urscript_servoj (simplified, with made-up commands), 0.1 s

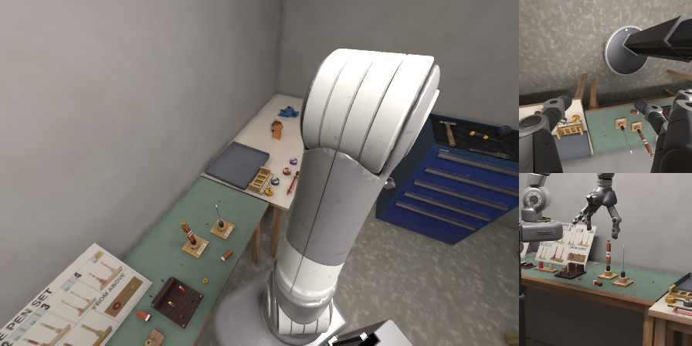R joints 27 8 -40 121 -11 72 151, 237 -339 1251, 0 14 -99, -45 88 13, 111, tips 0 -72 176, 30 121 161, 0 62 178, -30 121 161. Torso joints 965. Base. Camera 10 118 1834, 60 -33 -73, -48 -88 0
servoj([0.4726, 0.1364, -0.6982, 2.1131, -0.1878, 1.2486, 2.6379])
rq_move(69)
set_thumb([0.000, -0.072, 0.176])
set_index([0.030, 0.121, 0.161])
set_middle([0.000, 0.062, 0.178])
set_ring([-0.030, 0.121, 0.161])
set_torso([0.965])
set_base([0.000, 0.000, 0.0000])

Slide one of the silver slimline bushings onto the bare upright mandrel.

servoj([0.4274, 0.1102, -0.6518, 2.1668, -0.1843, 1.2529, 2.5749])
rq_move(97)
set_thumb([0.000, -0.064, 0.176])
set_index([0.030, 0.125, 0.157])
set_middle([0.000, 0.050, 0.178])
set_ring([-0.030, 0.125, 0.157])
set_base([0.000, 0.000, 0.0005])
